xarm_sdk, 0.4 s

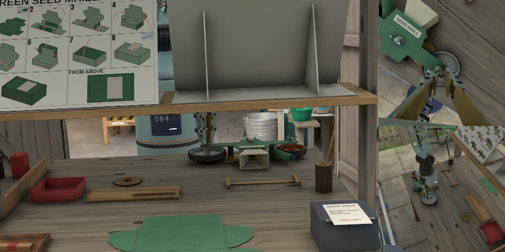R 568 165 941, 0 0 -100, 47 -88 0, 15. Camera 2398 171 1363, -98 -3 -21, -2 100 -5
arm.set_servo_cartesian([568.4, 165.1, 941.0, 179.9, 0.0, 28.3])
arm.set_gripper_position(71)

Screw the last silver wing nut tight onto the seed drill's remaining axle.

arm.set_servo_cartesian([568.6, 164.9, 941.1, 179.8, 0.0, 40.5])
arm.set_gripper_position(198)
